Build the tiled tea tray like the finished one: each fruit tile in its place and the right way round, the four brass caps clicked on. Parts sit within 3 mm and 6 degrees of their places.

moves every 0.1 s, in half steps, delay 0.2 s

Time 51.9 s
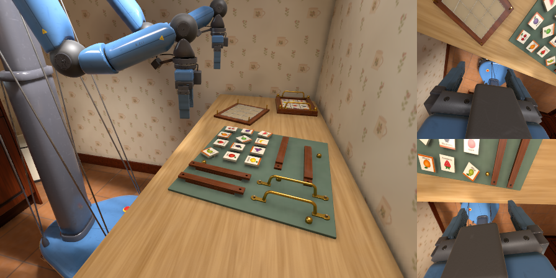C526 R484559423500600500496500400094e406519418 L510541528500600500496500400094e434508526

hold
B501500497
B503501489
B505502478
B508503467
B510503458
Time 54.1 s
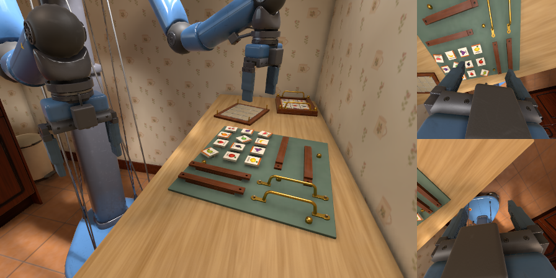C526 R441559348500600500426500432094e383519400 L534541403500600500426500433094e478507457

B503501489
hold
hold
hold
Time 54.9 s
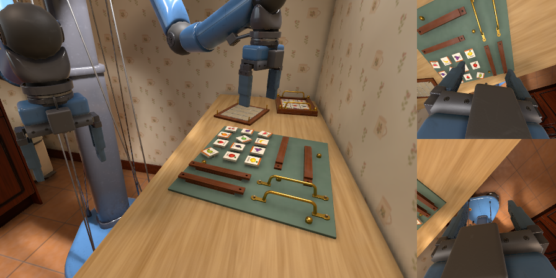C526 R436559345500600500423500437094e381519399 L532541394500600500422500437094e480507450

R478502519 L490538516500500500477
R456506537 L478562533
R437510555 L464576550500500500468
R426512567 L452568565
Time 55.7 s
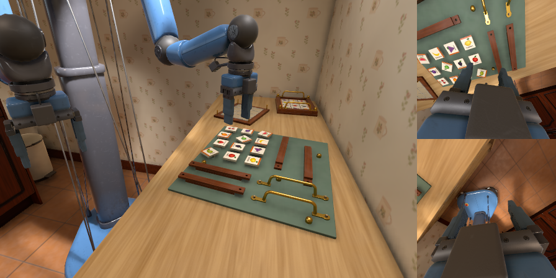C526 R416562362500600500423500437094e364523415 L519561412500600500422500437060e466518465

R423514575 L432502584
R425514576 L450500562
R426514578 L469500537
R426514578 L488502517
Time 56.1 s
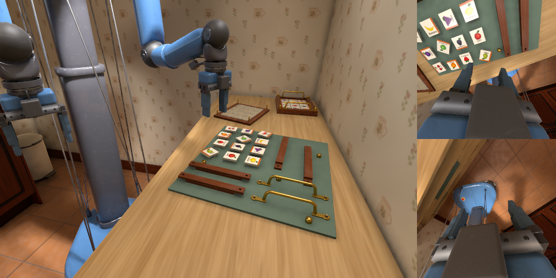C526 R399565378500600500423500437094e347521433 L504562431500600500422500437060e449523482

R427514575 L497502504
R434512570
R442510564
R458508547
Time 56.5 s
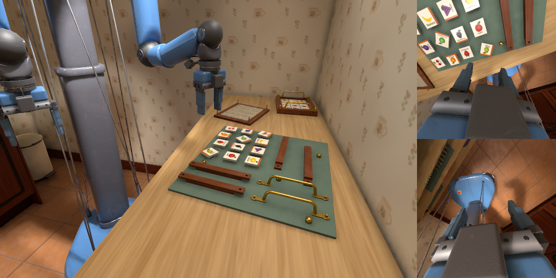C526 R383568395500600500423500437094e330511452 L501562434500600500422500437060e444523487

R475504526
R489502510
hold
hold
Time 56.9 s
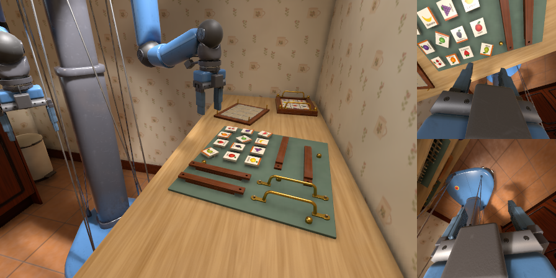C526 R375569404500600500423500437094e321501462 L501562434500600500422500437060e445523487

R500504500 L500502500
R499514503e499514498 L500512500e498514501
R499526503e499530498 L499528503e500530500
R500540500e502542499 L498540501e498540501
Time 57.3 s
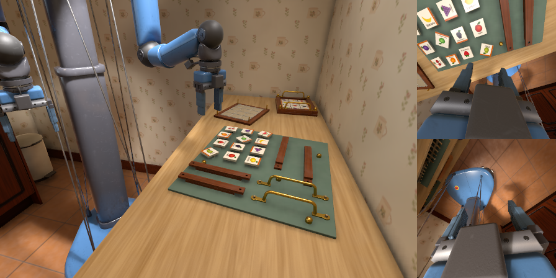C526 R375570404500600500423500437094e321501462 L501563434500600500422500437060e445523487

R502550499e502544499 L500550500e498542501
R502552499e502544499 L502552499e498542501
R500544500e502542499 L502544499e498542501
R500538500e500542500 L500538500e500540500
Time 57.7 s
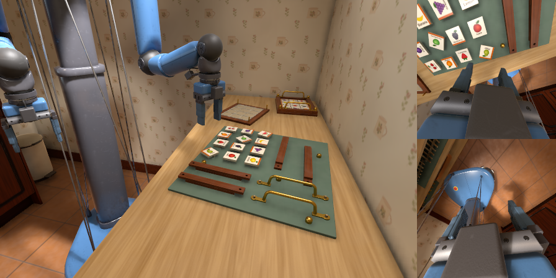C526 R375580404500600500423500437094e321509462 L501573434500600500422500437060e444531487

R500540500e500542500 L500540500e500542500
R500542500e502542499 L500542500e500542500
R500540500e501542502 L500540500e500542500
R500538500e500542500 L500538500e500542500
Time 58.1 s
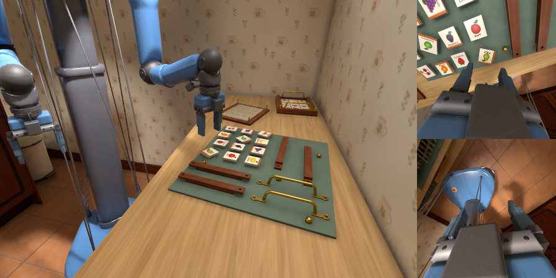C526 R375590404500600500423500437094e321518462 L501582434500600500422500437060e444540487

R500538500e500542500 L500538500e500542500
R500530500e500540500 L500530500e502540499
R500518500e501530502 L500518500e502530499
L500506500
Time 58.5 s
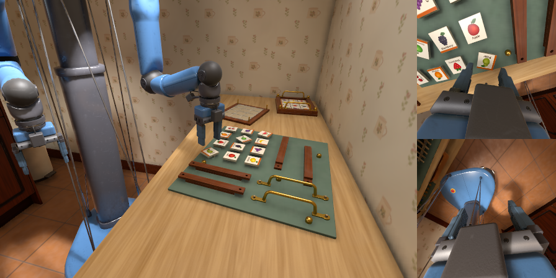C526 R375598404500600500423500437094e321527462 L501591434500600500422500437060e444549487

hold
hold
hold
hold
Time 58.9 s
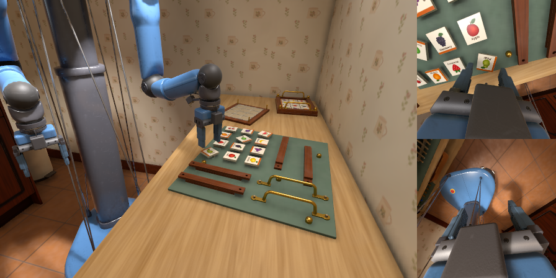C526 R375599404500600500423500437094e320531462 L501592434500600500422500437060e445553487

L500514500
L500528500
L499534503500502500500
L501532502
L500524500
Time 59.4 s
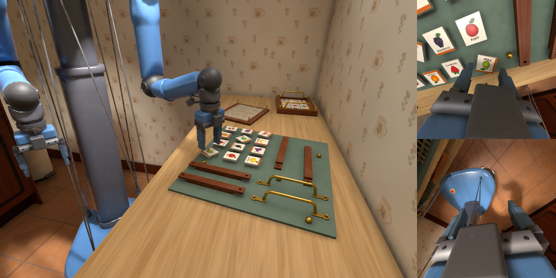C526 R375600404500600500423500437094e320531462 L501594434500600500422500437060e444553487

L500516500
hold
hold
L500500500499500498485
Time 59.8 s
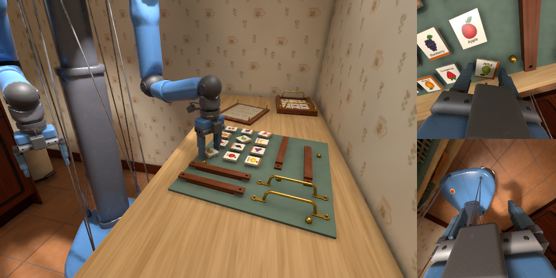C526 R375600404500600500423500437094e320531462 L501601434500600500422500438060e443553488

hold
L498500501500500500500
hold
hold
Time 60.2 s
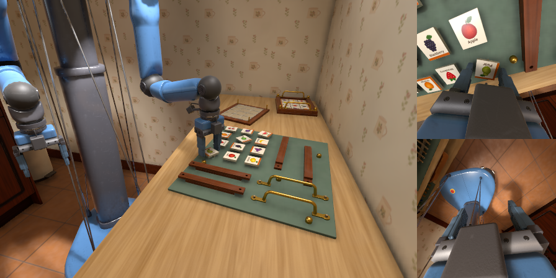C526 R375600404500600500423500437094e320531462 L501601434500600500422500438060e443553488

hold
L500500500500500500497
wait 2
L504488503500496500500
L508474512500490500500
L519460535500472500500
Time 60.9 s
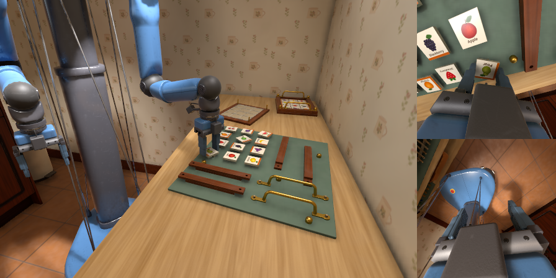C526 R375600404500600500423500437094e320531462 L501601434500600500422500437047e443553488

L532456558500452500500
L544468578500434500500
L552486595500424500500
L556496602501418502500
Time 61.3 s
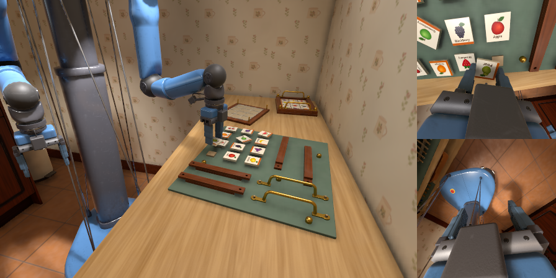C526 R375600404500600500423500437094e320531462 L506592443500600500442500419047e443553488

L557498604501416502500
L559500605502414499500
L559502605502414499500
L559500605502414499500
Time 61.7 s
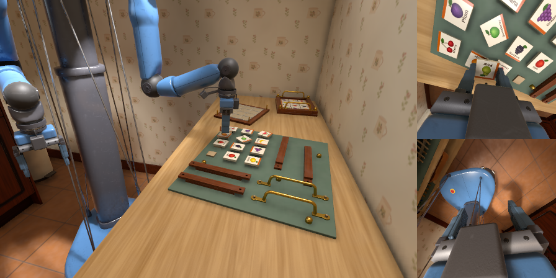C526 R375600404500600500423500437094e320531462 L518591466499600499500499400047e444553487

L559500605502414499500
L559500605502414499500
L558500603502416499500
L558500603503416501500
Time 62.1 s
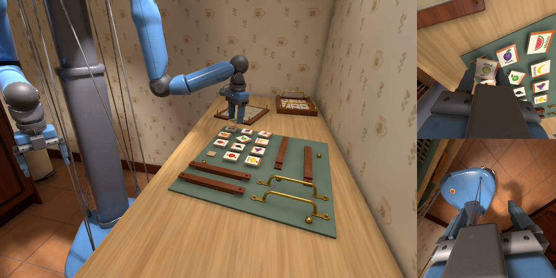C526 R375600404500600500423500437094e320531462 L531591488500600499561499421047e452553487

L559500605503416501500
L559498605502414499500
L559498605502414499500
L561500604502414499500
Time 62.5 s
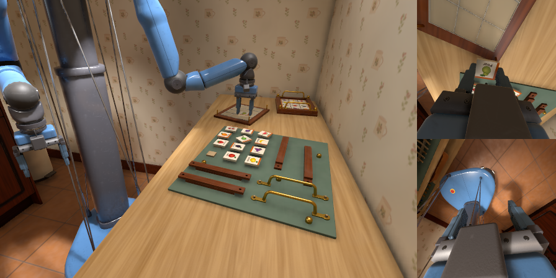C526 R375600404500600500423500437094e320531462 L544591511499600500596501473047e466550492

L560500602502416499500
L558502603502416499500
L558506601502416499500
L553516592502424499500
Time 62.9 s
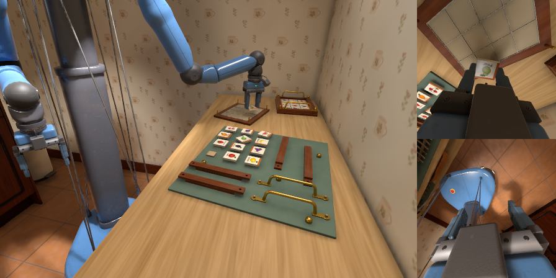C526 R375600404500600500423500437094e320531462 L556592534499600500593501536047e482544502

L546524578501436497500
L531524551501456497500
L517518525500478500500
L507508510500492500500
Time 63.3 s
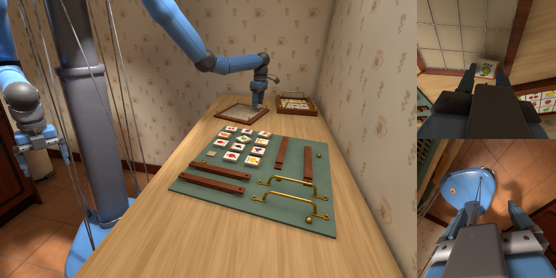C526 R375600404500600500423500437094e320531462 L566595551499600500565501576047e496532514

L503500501502498499500
hold
L502500499
hold
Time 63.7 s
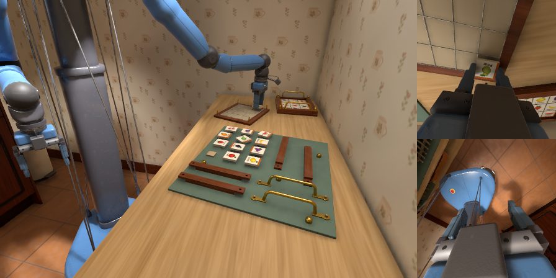C526 R375600404500600500423500437094e320531462 L568598555499600500556500583047e499529517

hold
L498510501
L499518503
L499518503
L501510502500498500506
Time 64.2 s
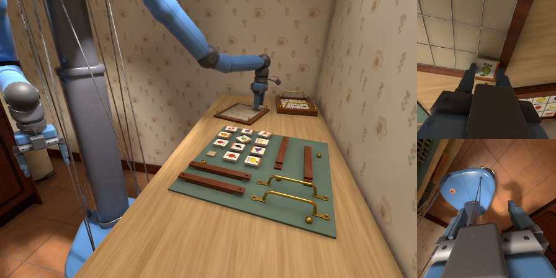C526 R375600404500600500423500437094e320531462 L568599555500600500557500582047e499529517

L499506498
hold
hold
L500500500
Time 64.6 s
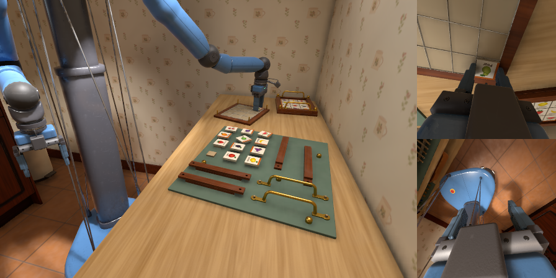C526 R375600404500600500423500437094e320531462 L568601555499600500556500583047e500528517

hold
hold
hold
L496488497
L494478492
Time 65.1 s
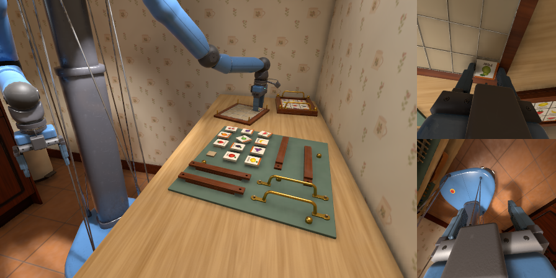C526 R375600404500600500423500437094e320531462 L568602555499600500556500583053e499528517

L484466472500498500500
L469460450500494500500
L455468430500492500500
L448482414500492500503
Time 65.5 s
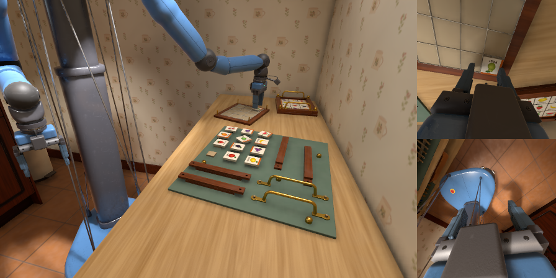C526 R375600404500600500423500437094e320531462 L566596551500600500555500584053e496532515

L441494406500490500500
L441500404498490501505
L441502404498490501500
L441500404498490501500
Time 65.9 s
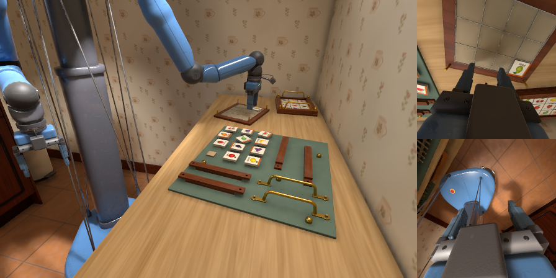C526 R375600404500600500423500437094e320531462 L554592532501600501549499587054e483543503

L441500404498490501500
L440502402500490500500
L440502402500490500500
L441500406498490501500
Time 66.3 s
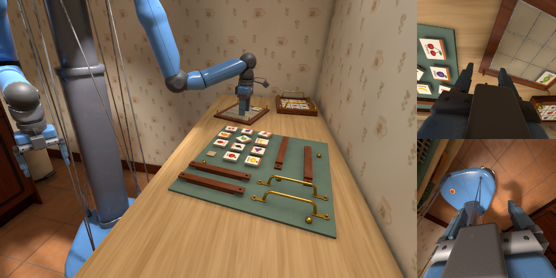C526 R375600404500600500423500437094e320531462 L543592514500600500543500590058e467550493

L448500416498490501500
L456502428498492501500
L469502449498494501500
L482500471
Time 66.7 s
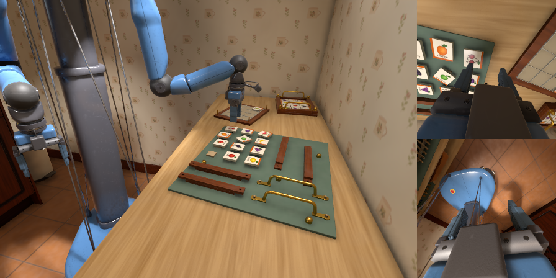C526 R375600404500600500423500437094e320531462 L529592492501600500536499593058e453553487

L494500487
hold
L500500500
hold
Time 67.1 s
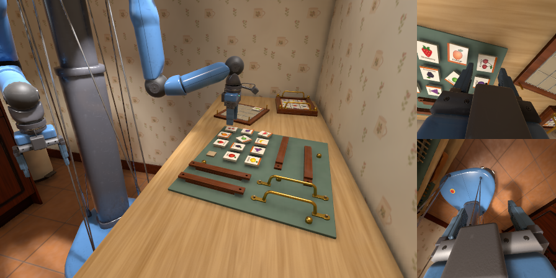C526 R375600404500600500423500437094e320531462 L526592486501600500534500594058e448553487

L500502500
L500512500
L500524500500498500500
L502532499
L502532499
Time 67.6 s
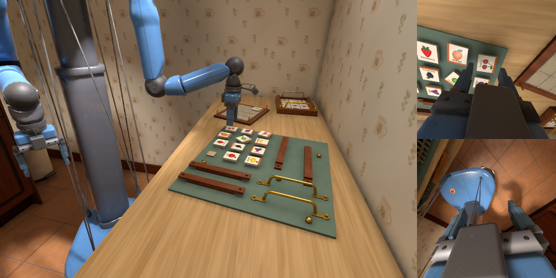C526 R375600404500600500423500437094e320531462 L526593486500600500534500594058e448553487

L500524500
L500514500
hold
hold
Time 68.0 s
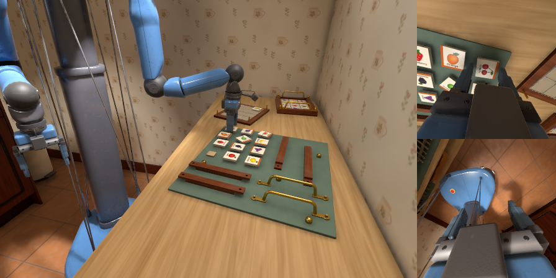C526 R375600404500600500423500437094e320531462 L526600486500600500533500594058e447553487

L501500502500500500486
hold
L500500500
hold
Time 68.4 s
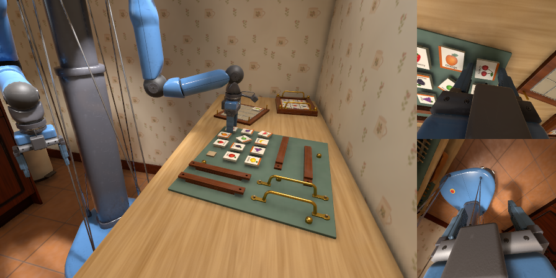C526 R375600404500600500423500437094e320531462 L526601486500600500533500594058e447553487

hold
hold
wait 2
L502486504500504500500
L506472513500510500500
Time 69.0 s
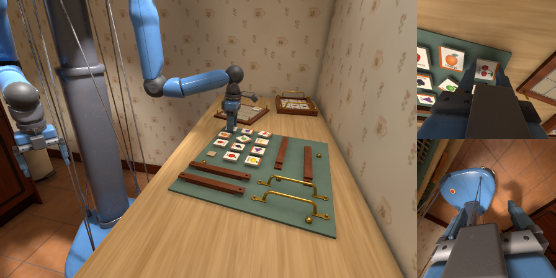C526 R375600404500600500423500437094e320531462 L526601486500600500533500594047e447553487

L519460531500528500500
L532456553500548500500
L544470574500564500500
L551486587501576502500
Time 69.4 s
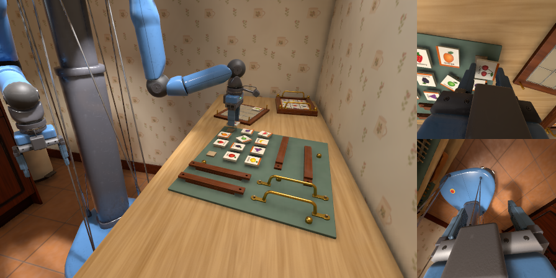C526 R375600404500600500423500437094e320531462 L529594491500600500547500588047e449553487

L556496593501584502500
L556498593500586500500
L556498593501586497500
L556498593501586497500
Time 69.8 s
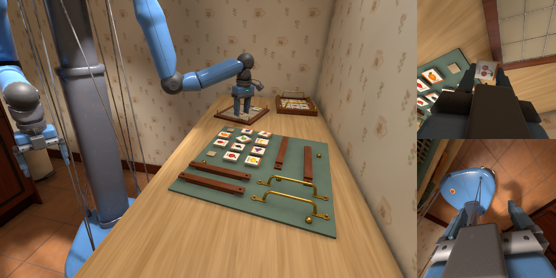C526 R375600404500600500423500437094e320531462 L540592510499600499588501548047e463551491

L554502594500586500500
L553506592502584499500
L550516585502576499500
L543526570502564499500
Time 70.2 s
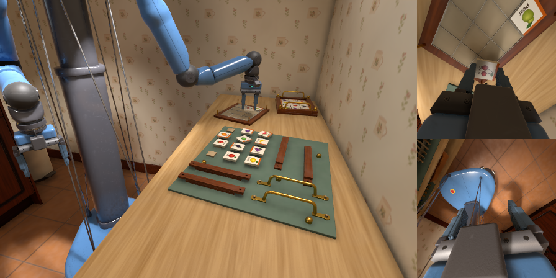C526 R375600404500600500423500437094e320531462 L552592531499600499599500485047e478546500

L529526546500544500500
L516518523500526500500
L506508508
hold
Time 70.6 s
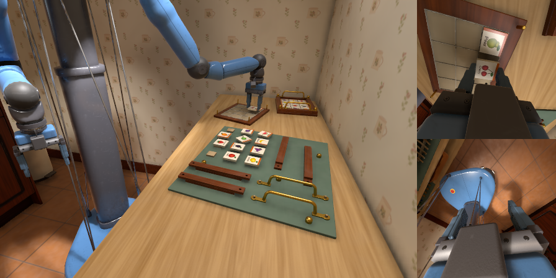C526 R375600404500600500423500437094e320531462 L560597544499600499584500446047e489539509

L499500498502500499500
hold
L500502500
L500510500
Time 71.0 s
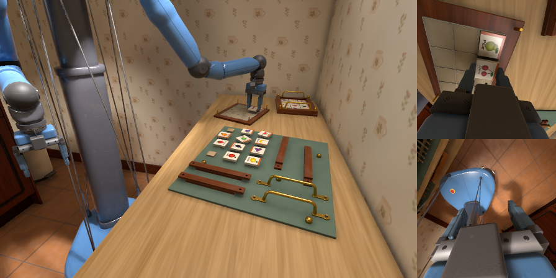C526 R375600404500600500423500437094e320531462 L560598545499600500583500444047e489538509

L498518501
L498516501
L500510500500500500506
hold
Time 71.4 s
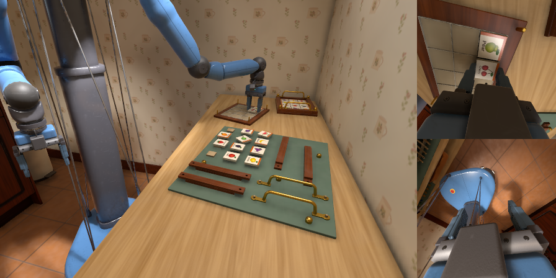C526 R375600404500600500423500437094e320531462 L560600545499600500583501444047e489538509

hold
L500500500
hold
hold
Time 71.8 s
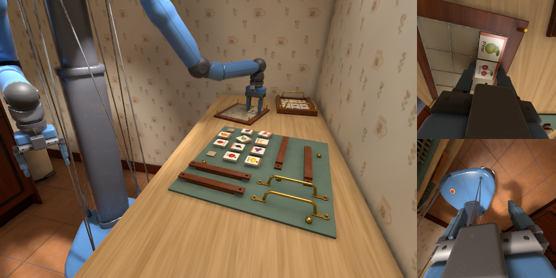C526 R375600404500600500423500437094e320531462 L560601545499600500583501444053e489538509

hold
L499488494
L498476486
L493464463
L488458437500498500500
L483468410500496500500
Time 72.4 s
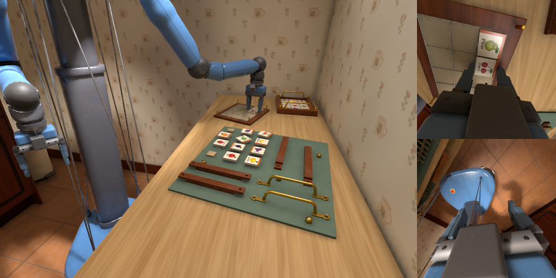C526 R375600404500600500423500437094e320531462 L560599543499600500583500444053e489539508

L479486392500494500503
L478496384500494500500
L479500383498494501505
L479500382498494501500
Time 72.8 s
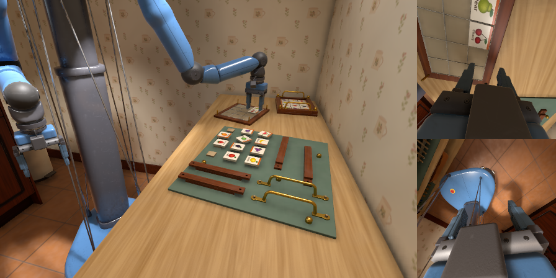C526 R375600404500600500423500437094e320531462 L557592525500600500584500446053e482544499

L479500382
L479500382500496500500
L479500383500494500500
L479502382497494499500
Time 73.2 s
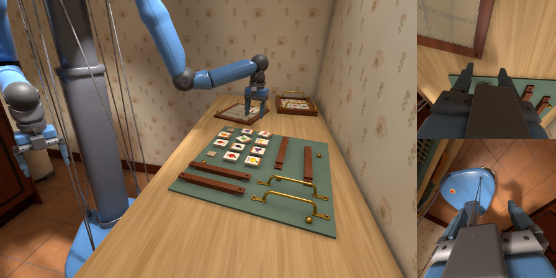C526 R375600404500600500423500437094e320531462 L552592499500600500586500450058e474548490

L479500382497494499500
L479500382498494501500
L479500383498494501500
L479500383500494500500
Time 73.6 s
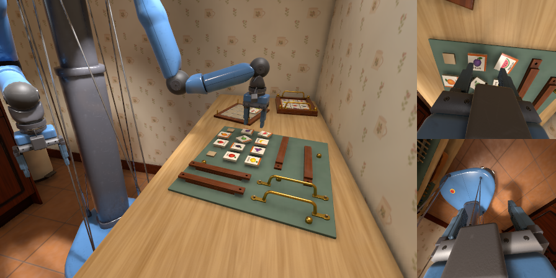C526 R375600404500600500423500437094e320531462 L547592473500600500589500453058e470550483

L481500383500496500500
L481500383498496501500
L479500383497494499500
L482498393
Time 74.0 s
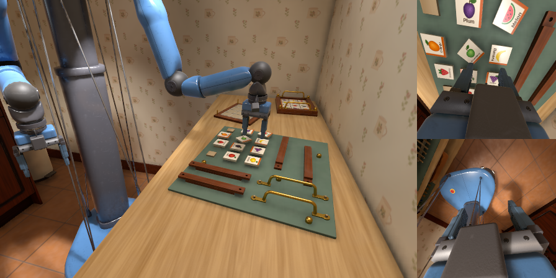C526 R375600404500600500423500437094e320531462 L543592448500600501590500457058e470549477

L483498410498496501500
L488500435
L493500463
L498500486
